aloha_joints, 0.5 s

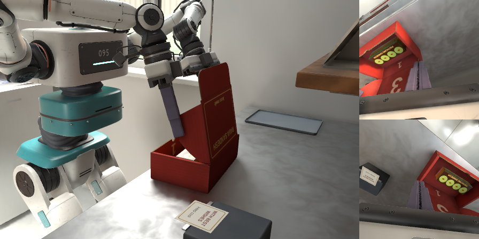R joints 129 37 -120 98 -73 69 28, 539 -184 153, 30 5 -95, -41 91 -8, 2. L joints 128 31 -116 113 -94 60 64, 524 87 152, 54 -11 -83, 32 94 8, 3. Torso joints 300. Base. Camera 880 -791 404, -46 83 -30, 87 49 3
[2.242, 0.543, -2.031, 1.980, -1.645, 1.048, 1.115, 0.02, 2.251, 0.650, -2.100, 1.702, -1.267, 1.208, 0.489, 0.02, 0.300, 0.000, 0.000, 0.000]

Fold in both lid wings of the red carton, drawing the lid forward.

[2.248, 0.326, -2.034, 2.002, -1.772, 1.187, 1.777, 0.03, 2.326, 0.586, -2.177, 1.854, -1.376, 1.099, 1.114, 0.03, 0.300, 0.000, 0.000, 0.000]
